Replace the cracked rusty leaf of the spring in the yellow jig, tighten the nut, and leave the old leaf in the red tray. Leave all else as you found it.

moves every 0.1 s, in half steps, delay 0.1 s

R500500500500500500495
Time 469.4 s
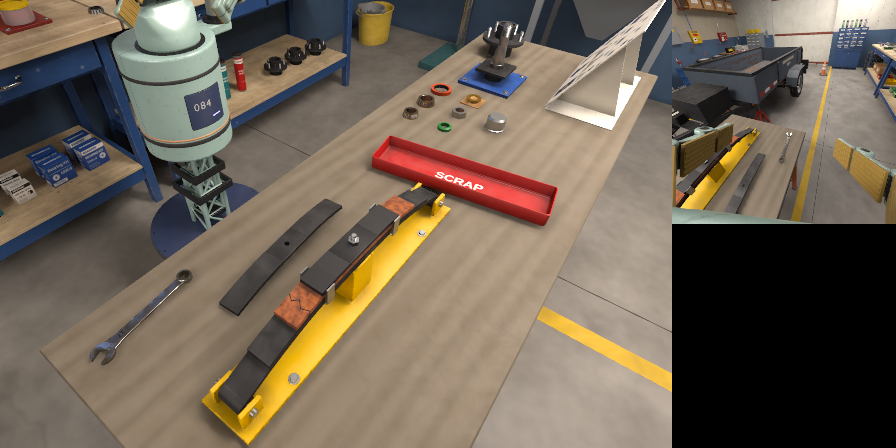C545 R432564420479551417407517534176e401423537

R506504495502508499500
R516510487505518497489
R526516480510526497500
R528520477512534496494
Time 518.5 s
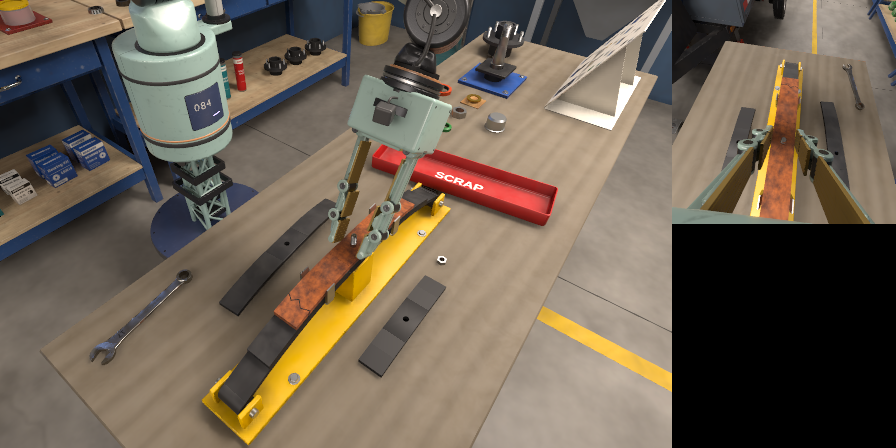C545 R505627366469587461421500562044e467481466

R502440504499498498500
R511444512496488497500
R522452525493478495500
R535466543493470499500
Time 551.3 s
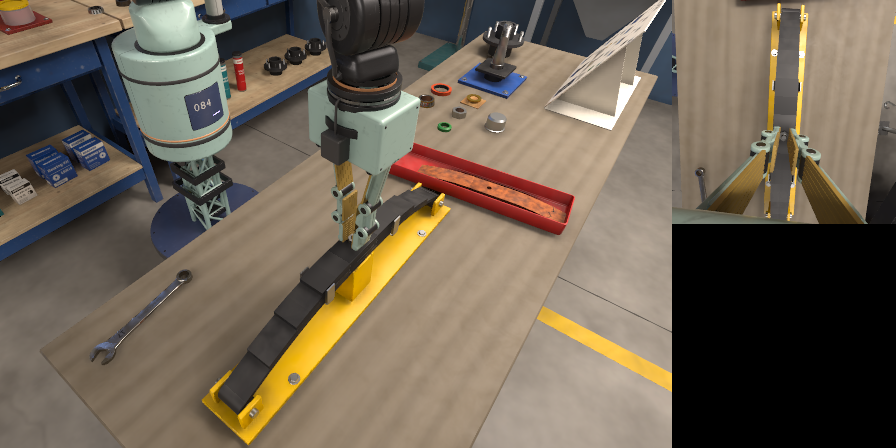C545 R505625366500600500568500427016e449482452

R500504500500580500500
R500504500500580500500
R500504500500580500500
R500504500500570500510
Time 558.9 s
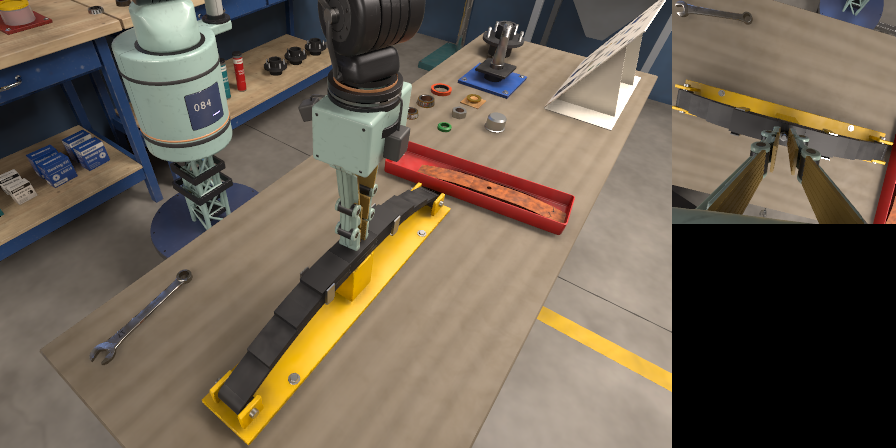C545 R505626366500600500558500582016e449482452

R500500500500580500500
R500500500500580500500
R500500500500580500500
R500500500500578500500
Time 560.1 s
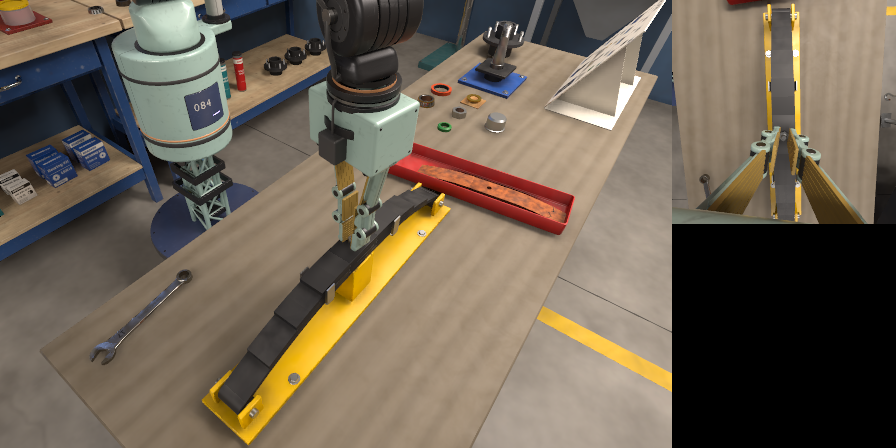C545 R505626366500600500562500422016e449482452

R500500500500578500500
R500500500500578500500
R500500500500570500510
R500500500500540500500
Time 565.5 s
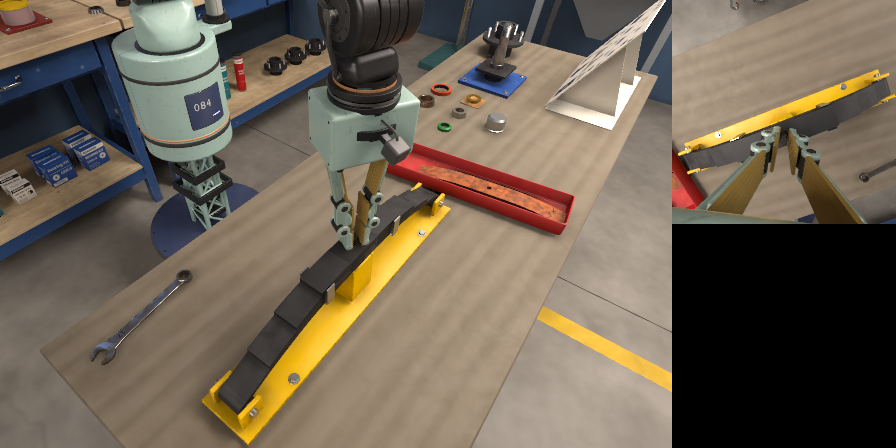C545 R505626367500600500408500461016e449482452

R500500500500568500500
R500500500500580500500
R500500500500580500500
R500500500500580500500
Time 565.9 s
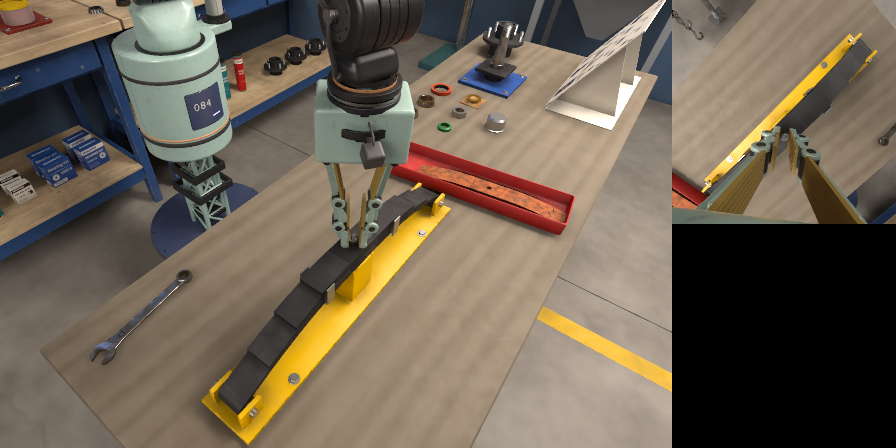C545 R505626367500600500400500509016e449482452

R500500500500580500500
R500500500500580500500
R500500500500578500500
R500500500500578500500
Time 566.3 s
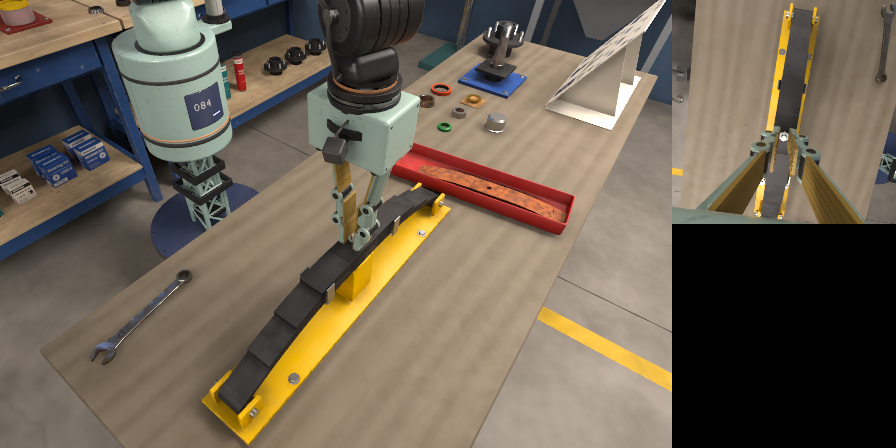C545 R505626367500600500424500565016e449482452

R500500500500580500500
R500500500500580500500
R500500500500580500500
R500500500500580500500
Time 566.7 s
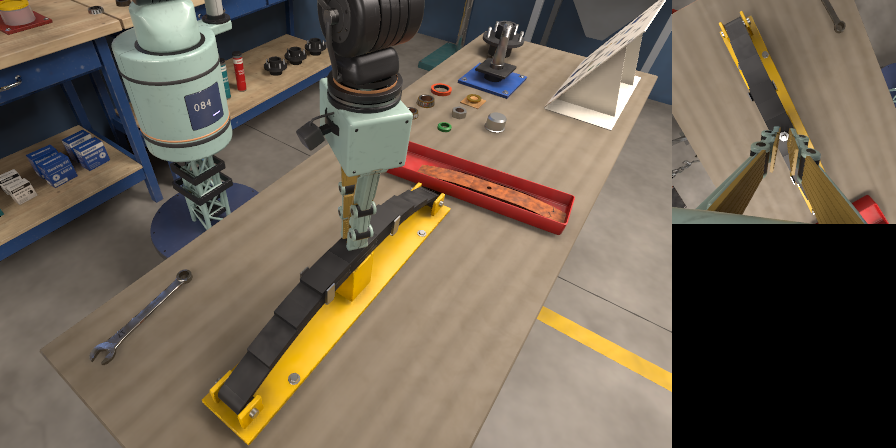C545 R505626366500600500476500597016e449482452

R500500500500580500500
R500500500500580500500
R500500500500580500500
R500500500500580500500
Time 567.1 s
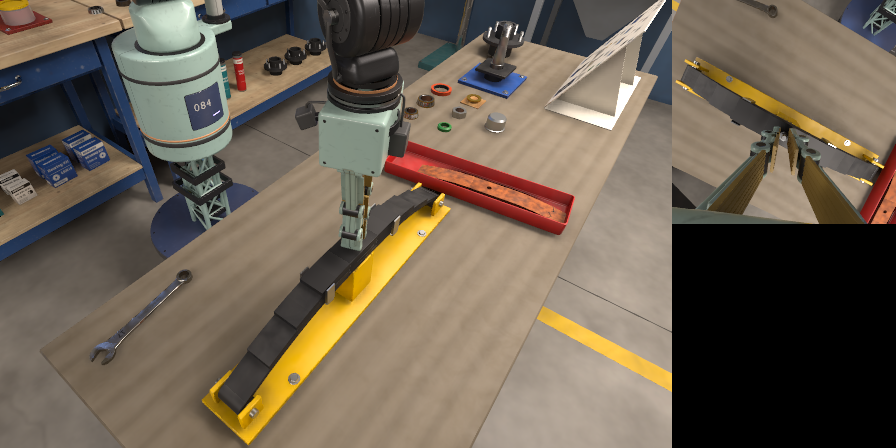C545 R505626366500600500537500593016e449482452

R500500500500578500500
R500500500500580500500
R500500500500580500500
R500500500500580500500
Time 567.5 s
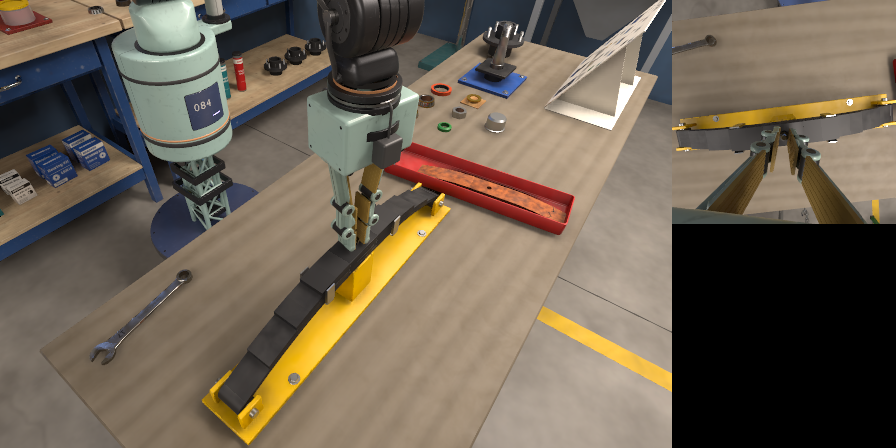C545 R505626366500600500584500554016e449482452

R500500500500580500500
R500500500500578500500
R500500500500578500500
R500500500500580500500
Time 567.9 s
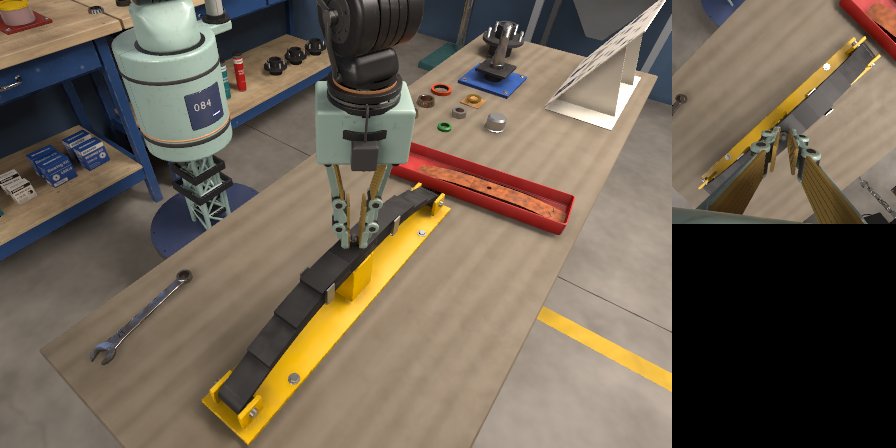C545 R505626366500600500600500495016e449482452

R500500500500580500500
R500500500500580500500
R500500500500580500500
R500500500500580500500
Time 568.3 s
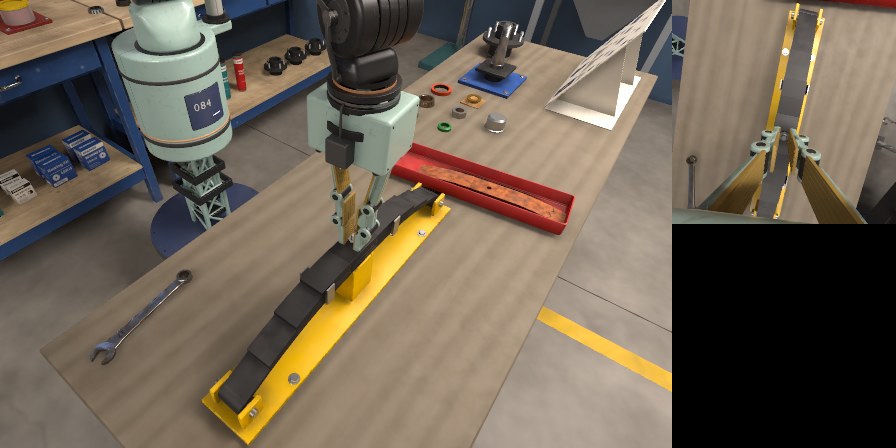C545 R505626366500600500578500438016e449482452

R500500500500580500500
R500500500500578500500
R500500500500578500500
R500500500500580500500
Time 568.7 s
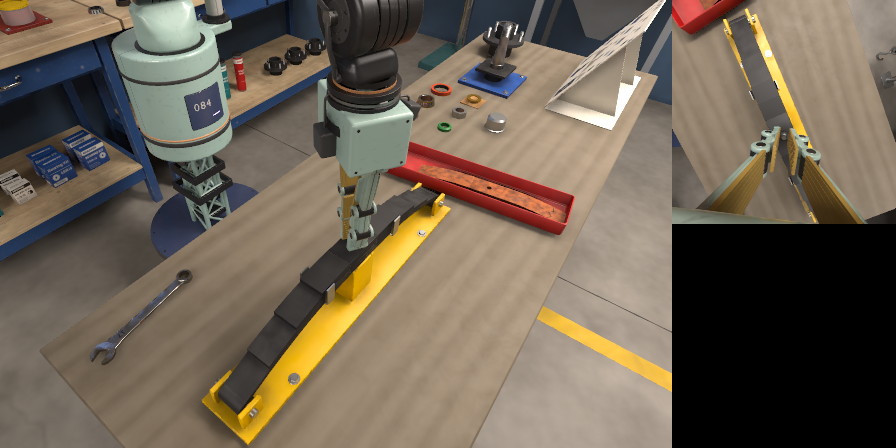C545 R505626366500600500528500404016e449482452

R500500500500570500510
R500500500500540500500
hold
hold
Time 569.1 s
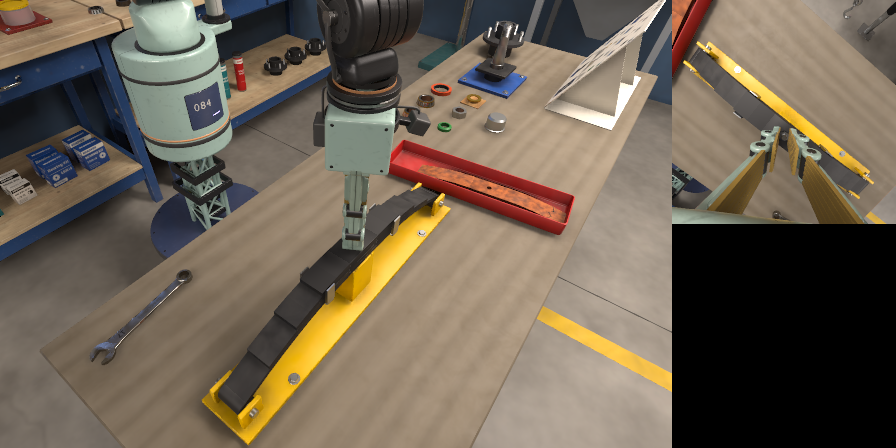C545 R505626366500600500488500401017e449482452

hold
hold
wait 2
R500500500500466500500
R500500500500430500500
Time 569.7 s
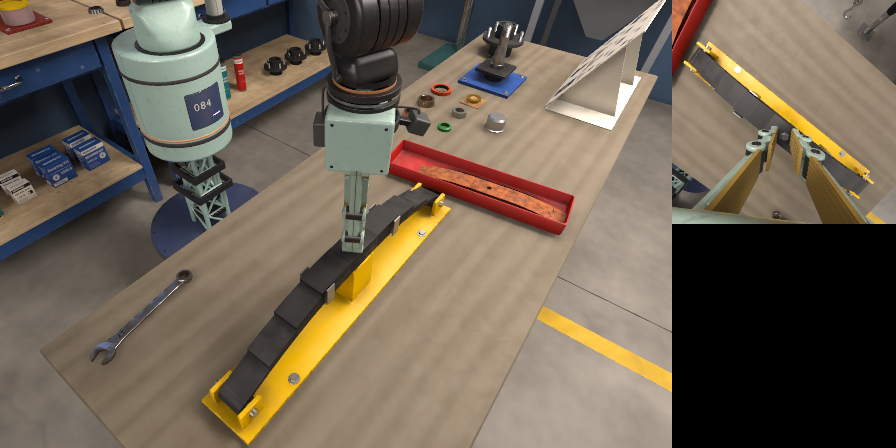C545 R505626366500600500491500400026e449482452

R500500500500420500500
R500500500500420500500
R500500500500420500500
R500500500500420500500
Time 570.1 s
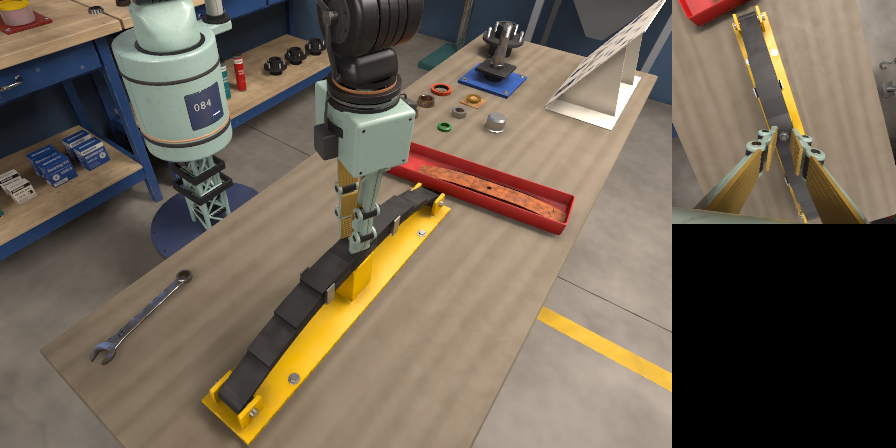C545 R505626366500600500550500414026e449482452

R500500500500420500500
R500500500500420500500
R500500500500420500500
R500500500500420500500
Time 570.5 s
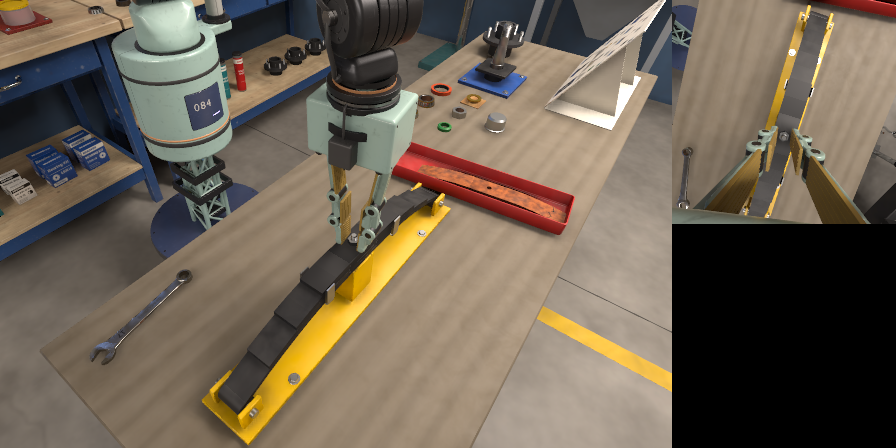C545 R505626366500600500591500459026e449482452

R500500500500422500500
R500500500500422500500
R500500500500420500500
R500500500500420500500
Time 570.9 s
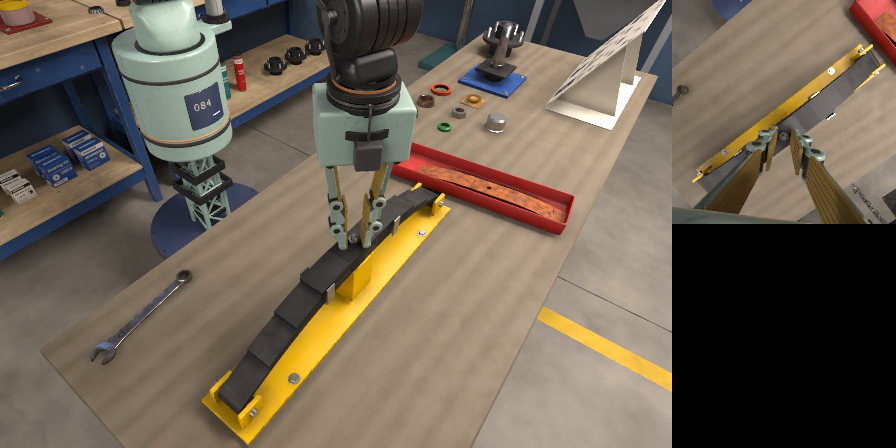C545 R505626366500600500598500519026e449482452

R500500500500420500500
R500500500498420501500
R500500500498420501500
R501500502500422500500
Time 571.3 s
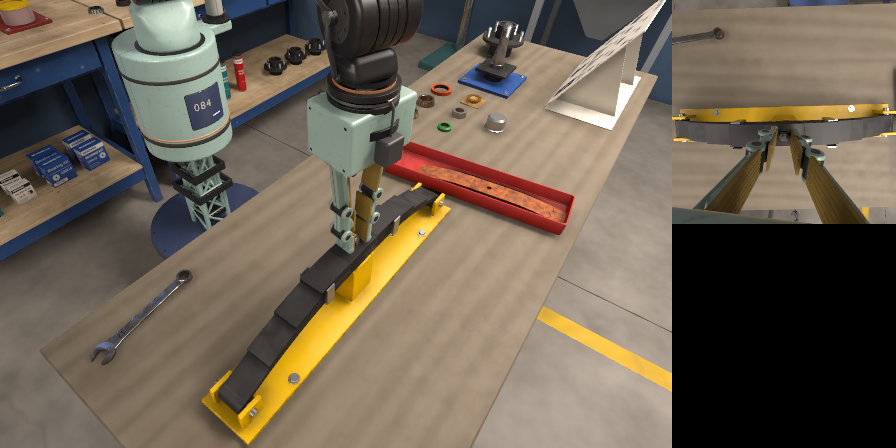C545 R505626366500600500574500568026e449482452

R500500500500422500500
R500500500500420500500
R500500500500420500500
R500500500501420502500
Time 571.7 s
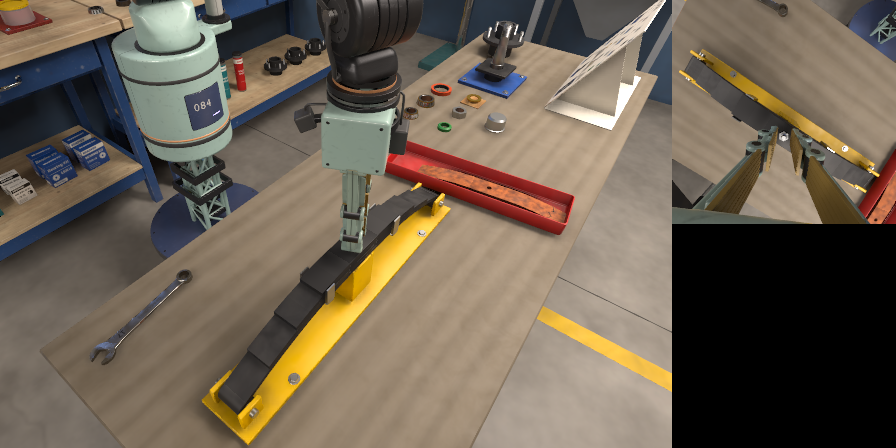C545 R505626367500600500513500599026e449482452

R500500500501420502500
R500500500500420500500
R500500500500420500500
R500500500500422500500
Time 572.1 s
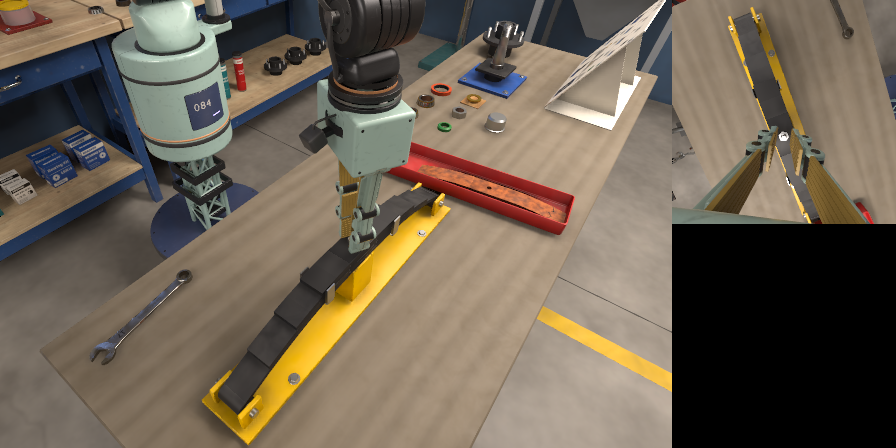C545 R505626367500600500453500588026e449482452

R500502500500422500500
R499500498500420500500
R500500500500420500500
R500500500500420500500
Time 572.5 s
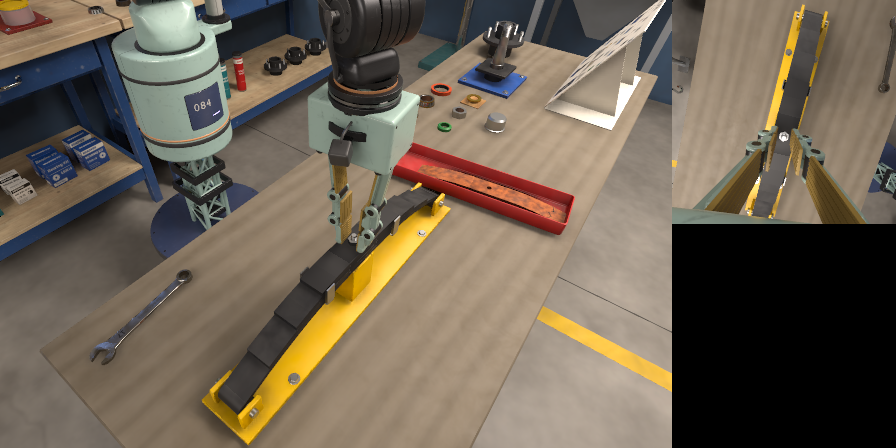C545 R505626366500600500414500552026e449482452

R500500500500420500500
R500500500500420500500
R500500500500420500500
R500500500500432500500
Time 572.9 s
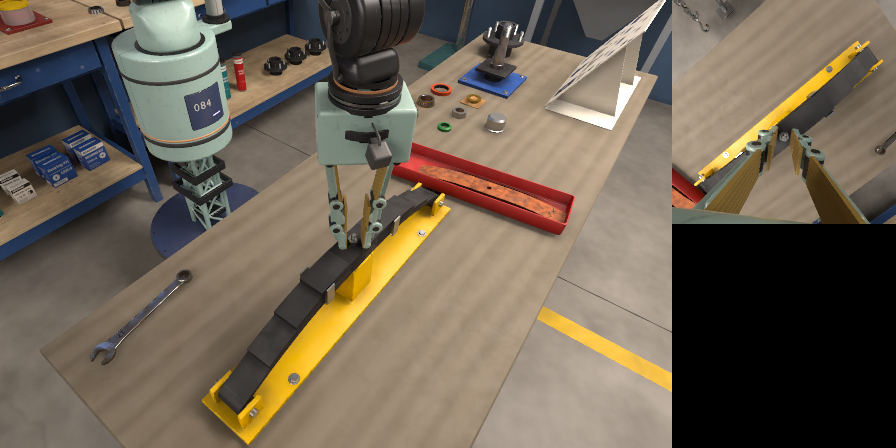C545 R505626367500600500400500492026e449482452

R500500500500462500500
hold
hold
R500500500500502500474
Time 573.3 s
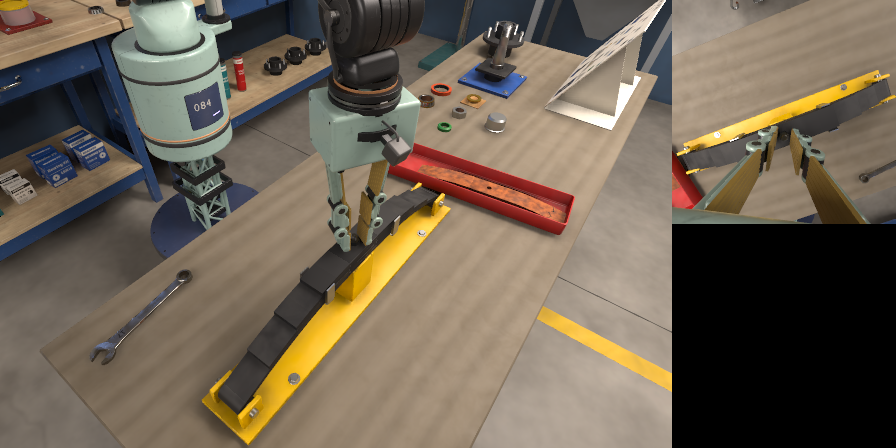C545 R505626367500600500408500460026e449482452

hold
hold
hold
hold
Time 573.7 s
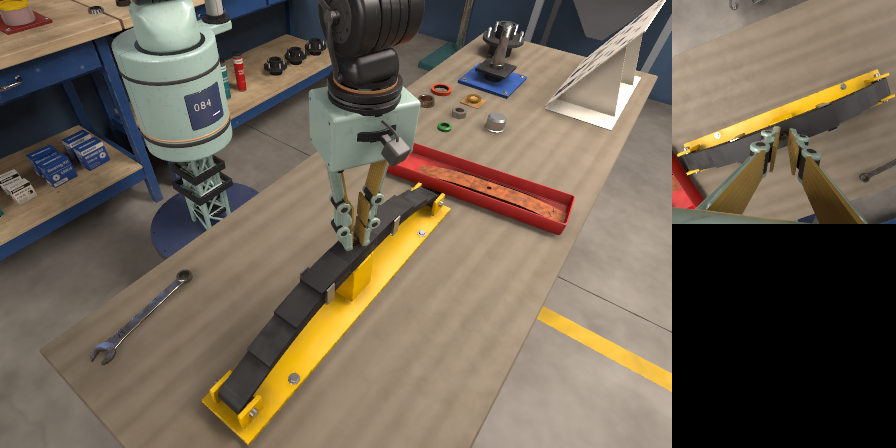C545 R505626367500600500408500461017e449482452

hold
hold
hold
R500500500500534500500
R500500500500568500500
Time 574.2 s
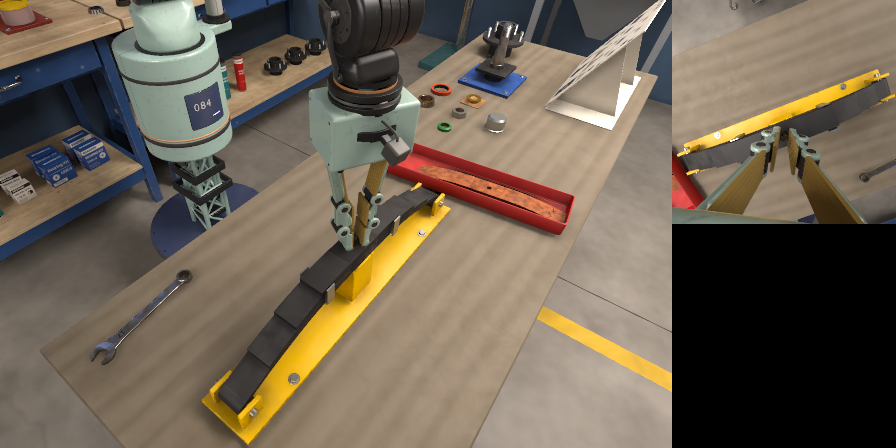C545 R505626367500600500408500461016e449482452

R500500500500580500500
R500500500500582500500
R500500500500580500500
R500500500500580500500
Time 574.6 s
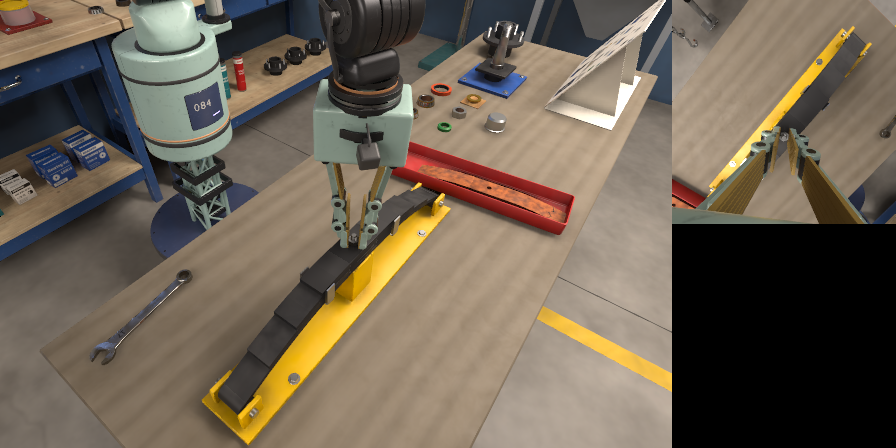C545 R505626367500600500400500510016e449482452

R500500500500580500500
R500500500499580498500
R500500500499580498500
R500500500500580500500
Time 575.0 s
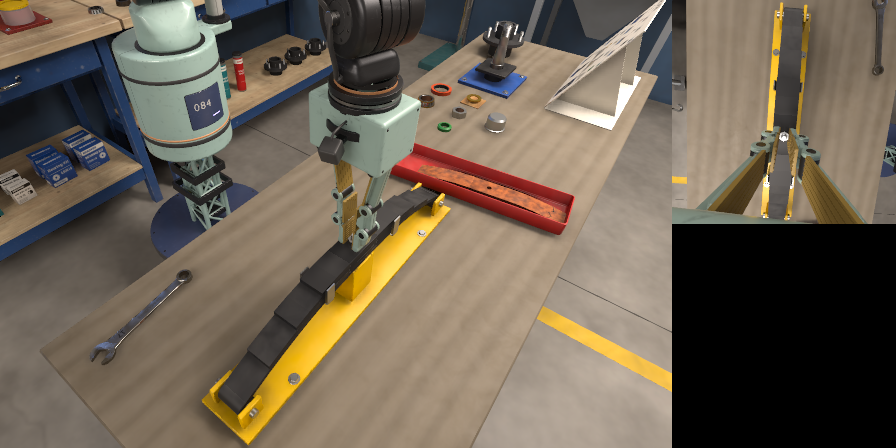C545 R505626366500600500430500572016e449482452

R500500500500580500500
R500500500500580500500
R500500500500582500500
R500500500500580500500
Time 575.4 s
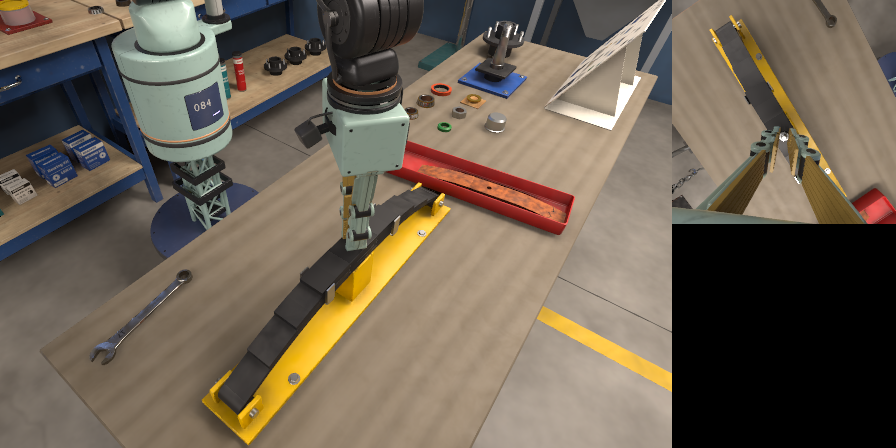C545 R505626366500600500485500599016e449482452

R500500500500580500500
R500500500500580500500
R500500500500580500500
R500500500500578500500
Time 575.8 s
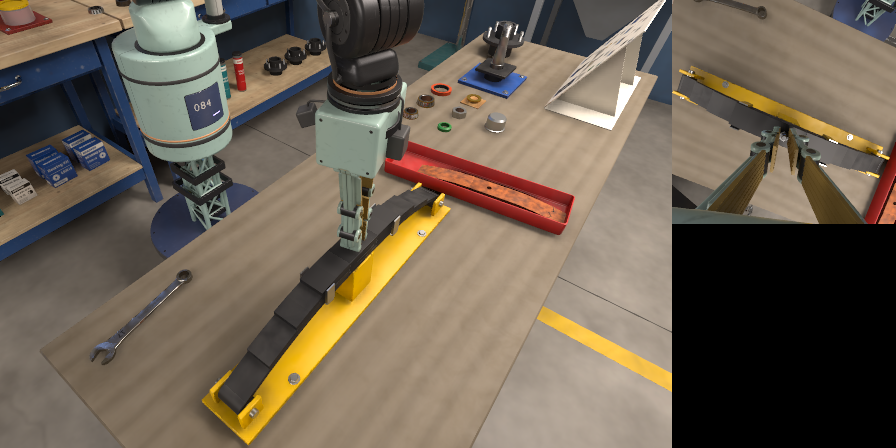C545 R505626366500600500539500592016e449482452

R500500500500554500500
R500500500500520500500
hold
hold
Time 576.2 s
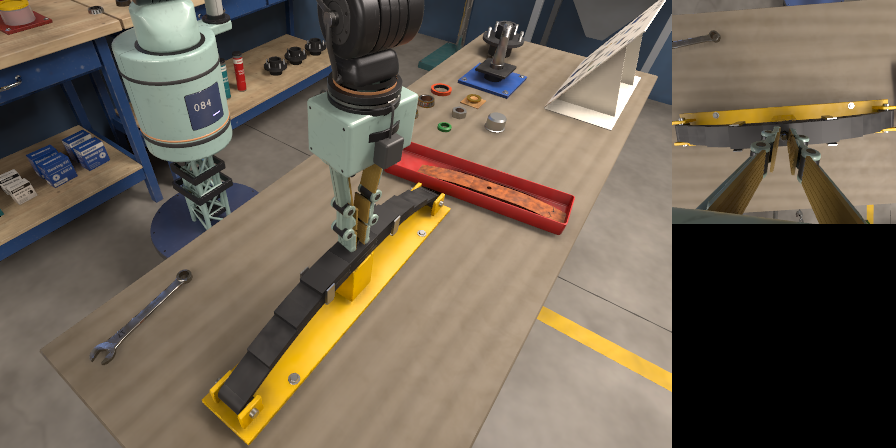C545 R505626366500600500577500564016e449482452

R500500500500500500514
hold
hold
hold
R500492500
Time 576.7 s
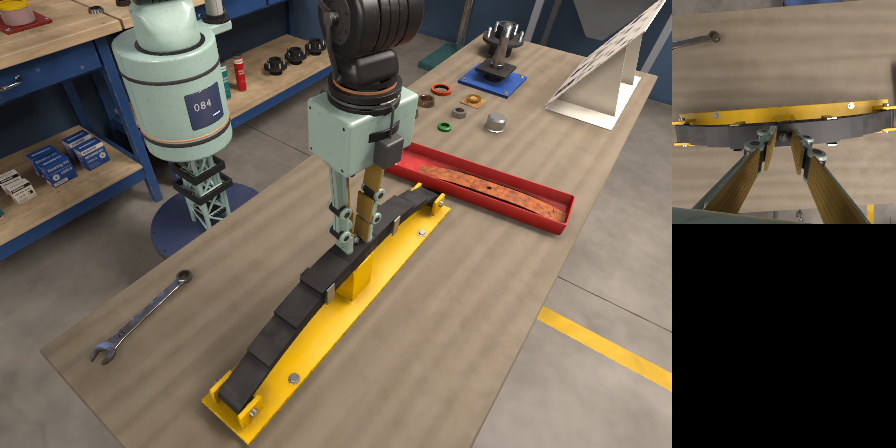C545 R505626366500600500577500564030e449482452

R500476500
R493462499500494500500
R480458497500480500500
R462462492500468500503
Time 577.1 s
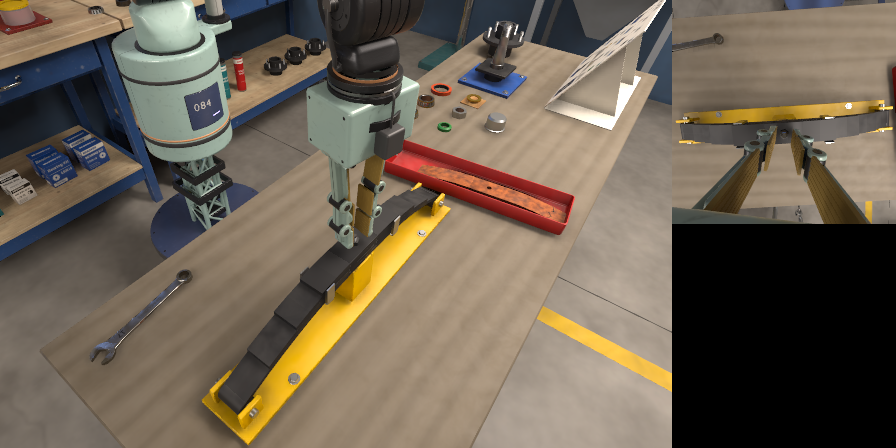C545 R505622366500600500575500566030e448480453

R444472491500464500500
R431484488501464502503
R426488486501464502500
R427492485503462501500
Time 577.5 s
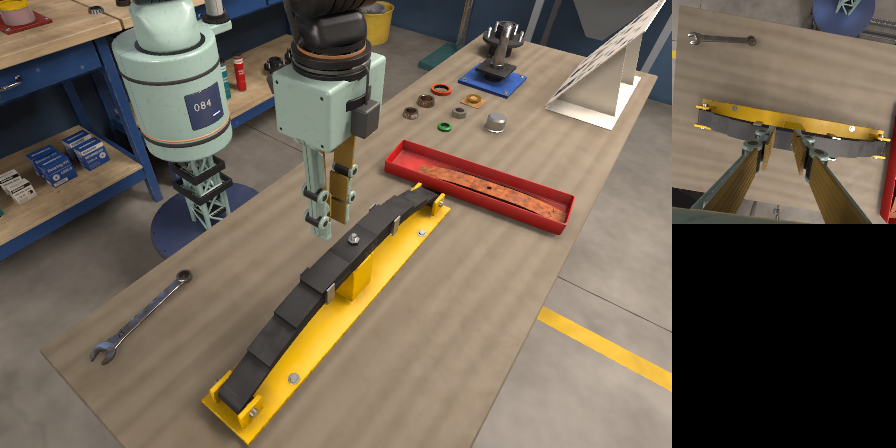C545 R493615364500600499556501583034e440474454

R427494485501462502500
R427498485501464502500
R428498487501464502500
R427502485501464502503
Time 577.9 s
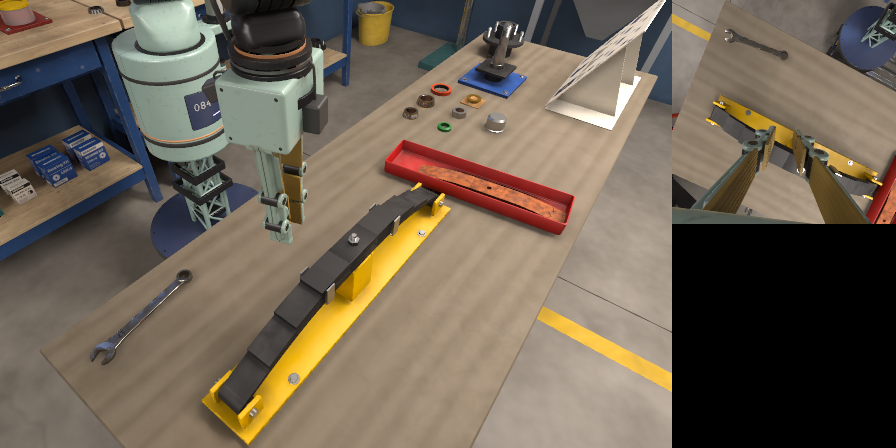C545 R477614361500600500529500596034e431471453

R428504487499464503500
R428508487498464501503
R433512487500464500500
R435518486501464502500
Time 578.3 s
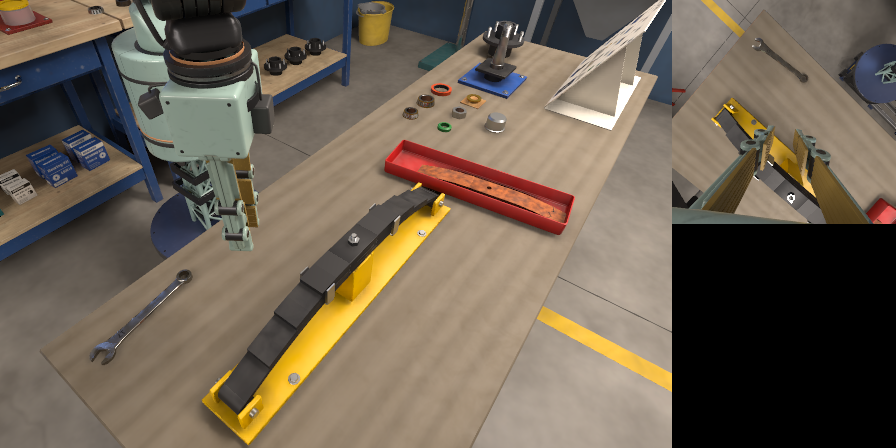C545 R463615358500600500505500600038e423468451

R436526488499464503500
R436532488499464503503
R437536487499464503500
R440540488499464503500
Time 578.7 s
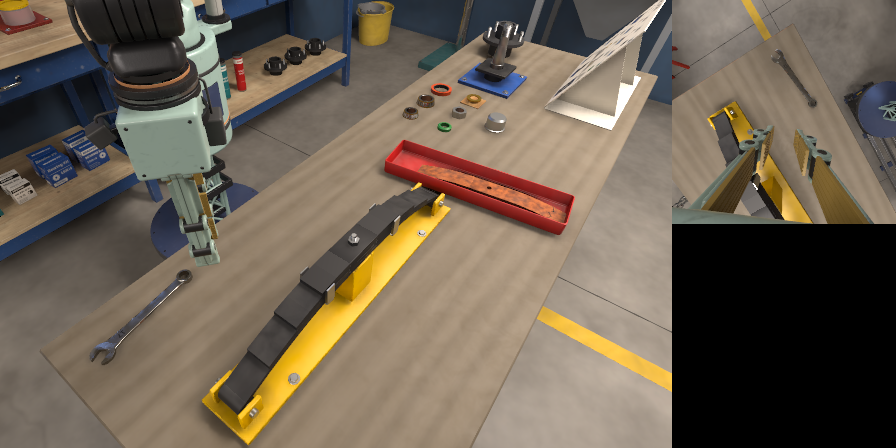C545 R447620355501600500473500596041e416469447

R441542490498464501500
R443544489500462500500
R443544489499464503500
R441544490499464503503
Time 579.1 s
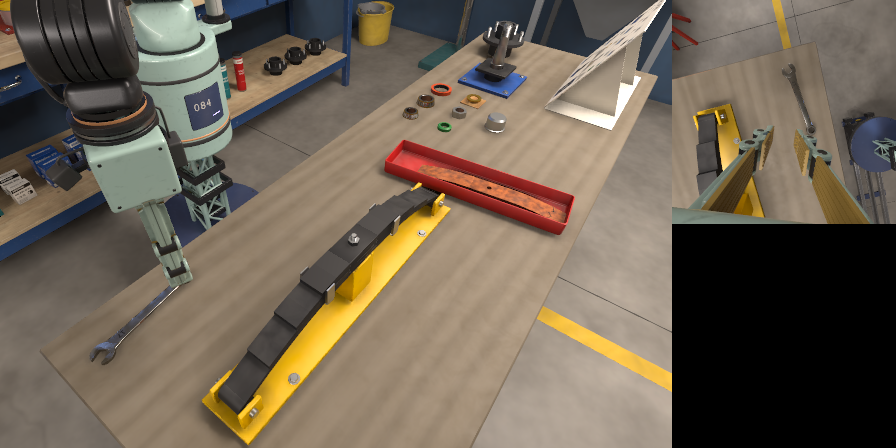C545 R434630352501600500447500585041e409473442

R441544490498464501500
R442546487498464501505
R443544489498464501500
R451542491498468501500
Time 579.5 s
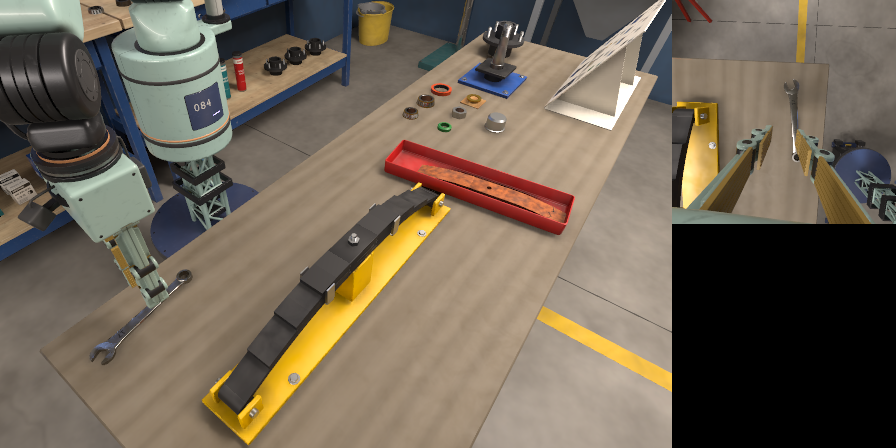C545 R422639350500600500428500569046e403477437

R466544495499480503500
R482536496499490503500
R495518498
R498504501
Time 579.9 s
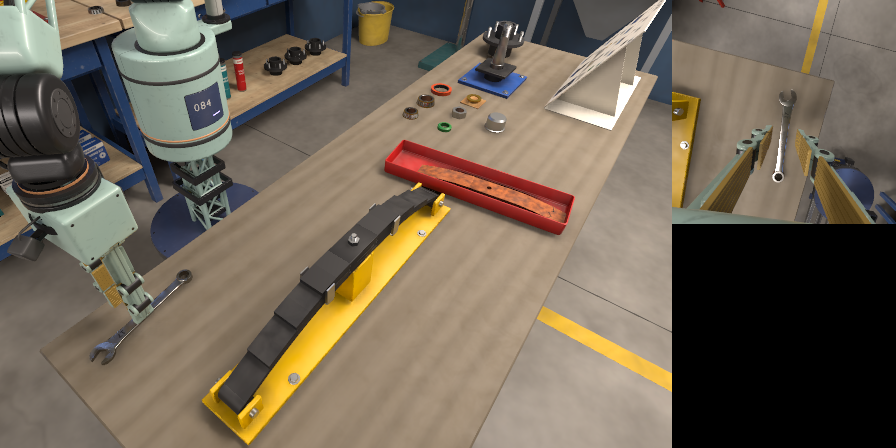C545 R413649348500600500415500552046e399482432

hold
R500500500500500500500
hold
hold
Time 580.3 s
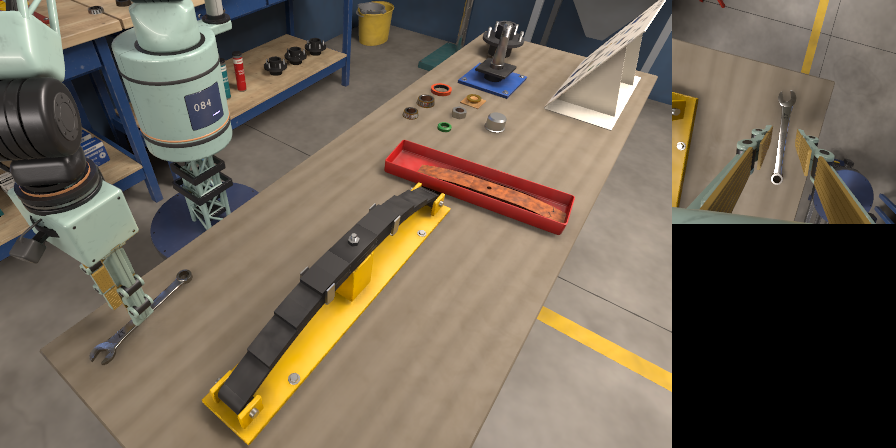C545 R412650348500600500415500552046e399482432

hold
R501518502
R502536504
R501542502
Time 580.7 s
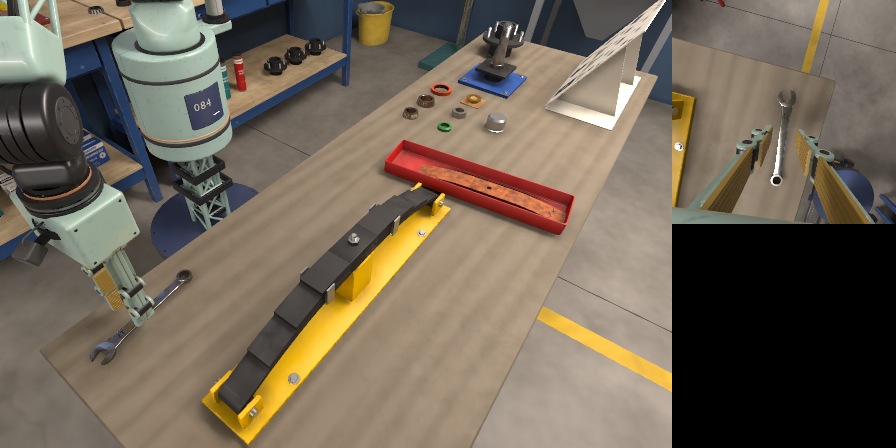C545 R413652348500600500415500552046e399483431

R499532503
R500520500
R500508500
hold
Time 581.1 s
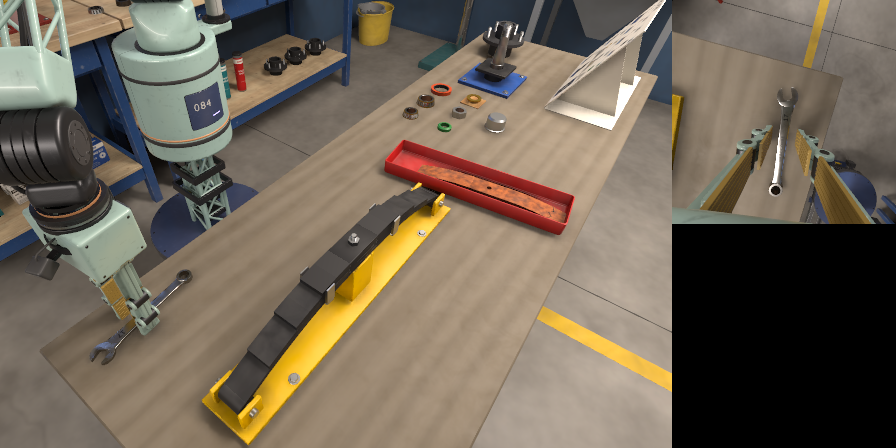C545 R413658349500600500415500552046e400487428

R500500500500500500460
R500500500500500500490
R500500500500500500460
R500500500500500500460
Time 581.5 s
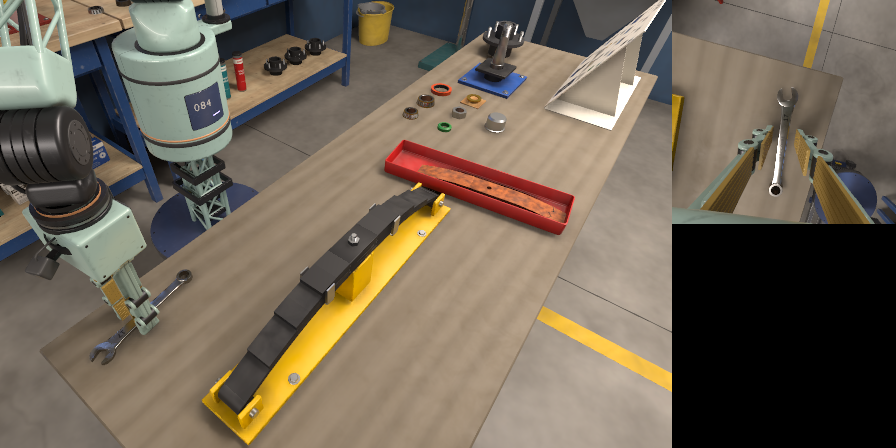C545 R413658349500600500415500552043e400487428

R500500500500500500464
hold
hold
hold
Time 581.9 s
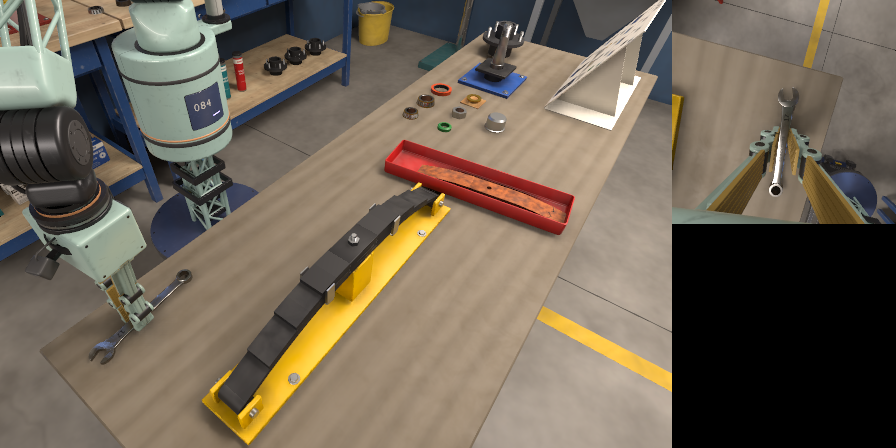C545 R413658349500600500415500552018e400487428

hold
hold
R500490500
R503478501
R516458505
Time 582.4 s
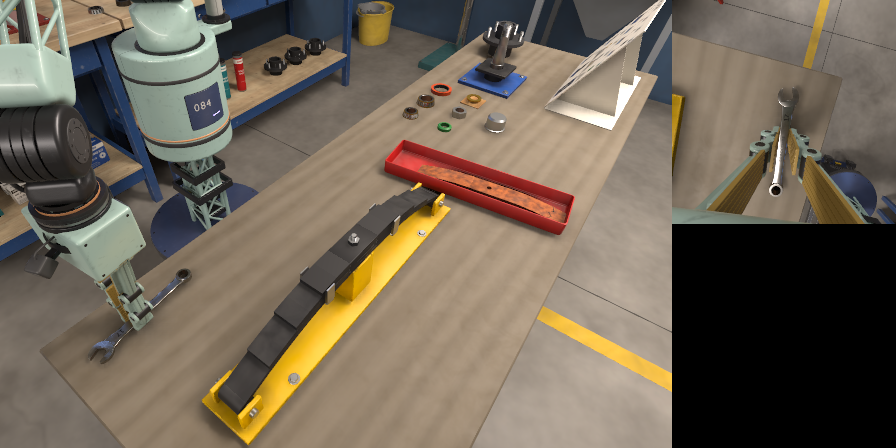C545 R413658349500600500415500552017e400487429

R533444512
R556438521501502502500
R573438528
R583440530502502499500
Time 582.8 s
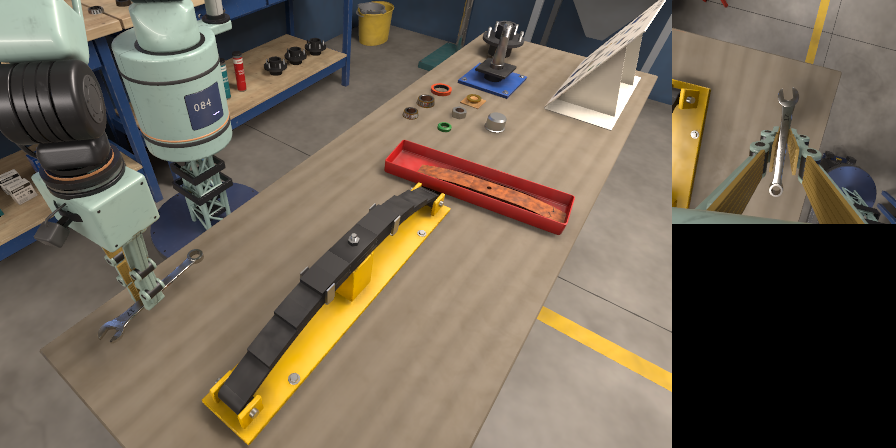C545 R422645352500600499415500553017e403479435

R581438531502502499500
R581440531
R581442531502502499500
R583446532
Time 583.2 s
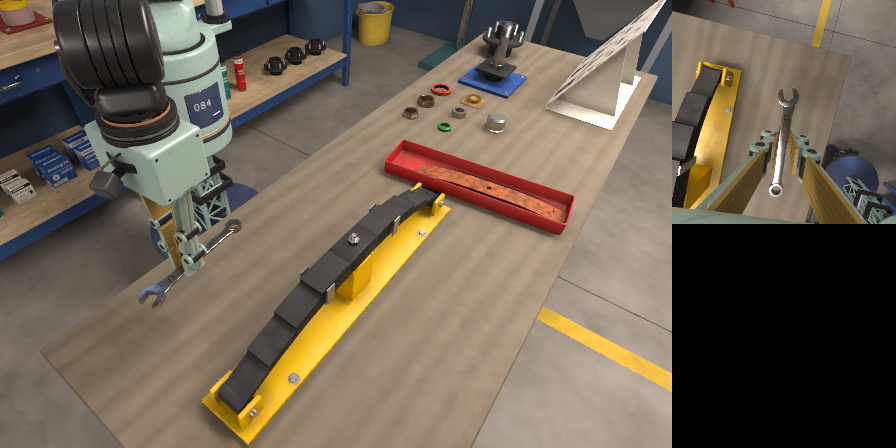C545 R440631359499600499416500554017e413471445

R589452533
R591458532504502498500
R593464533
R594472535501502497500
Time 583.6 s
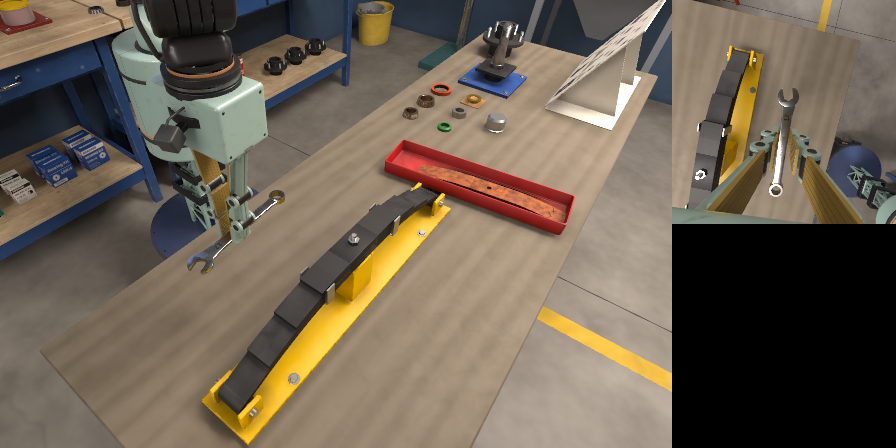C545 R460621367499600500417499555017e422466453

R595476537
R597482536501502497500
R599488535
R599496535501502497500
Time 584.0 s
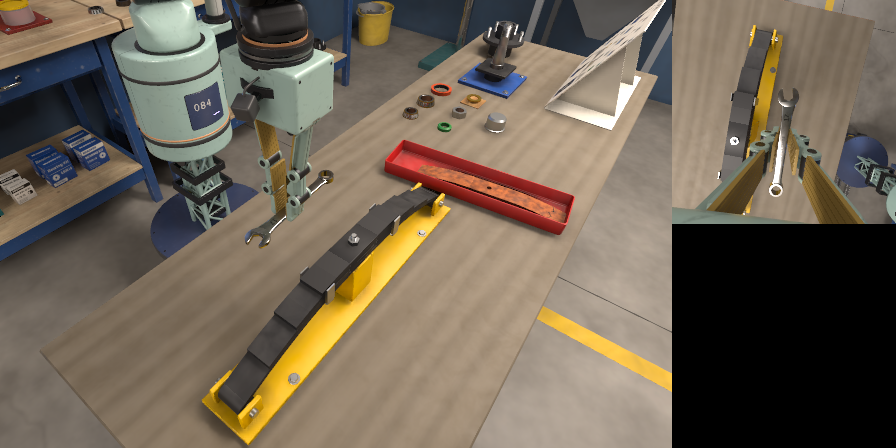C545 R481616375499600499418499557017e433465460

R598498538
R598500538
R597502536501502497500
R591502532
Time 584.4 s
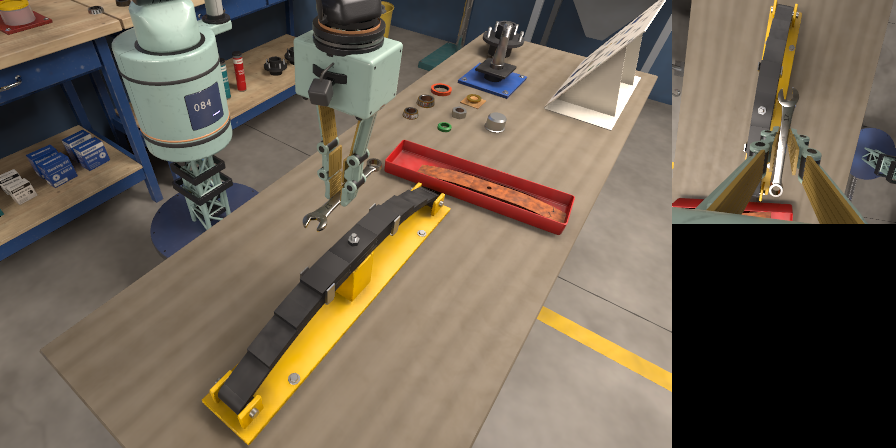C545 R503616383499600499418499558017e444467464

R578504530
R553514520
R528524511
R508518503
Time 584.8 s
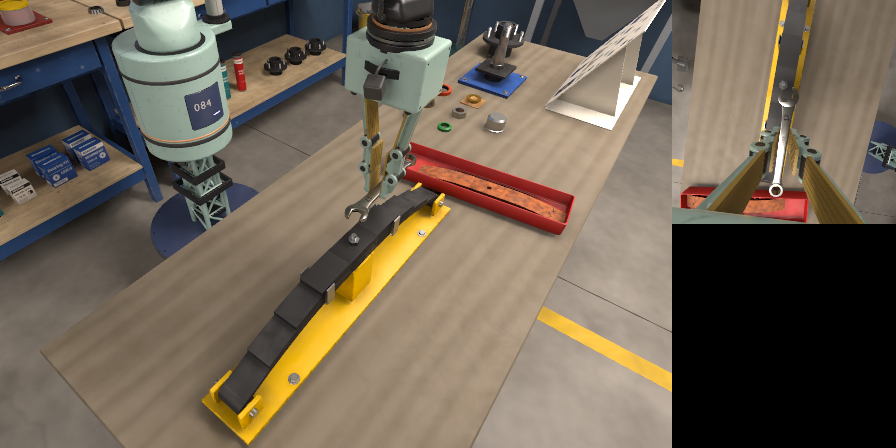C545 R517617389498600499419499558017e454471467

R500504500
hold
hold
R500500500
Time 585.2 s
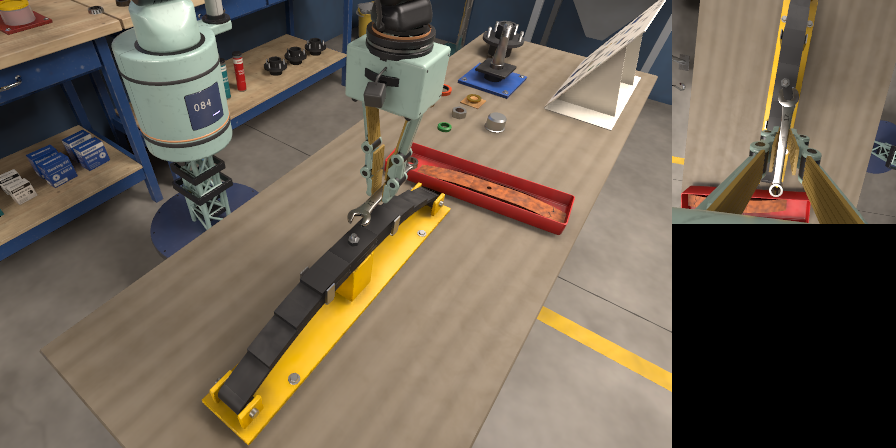C545 R518620389500600500419500558017e454472466

hold
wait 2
R500518500
R501534497
R498532487500498500500
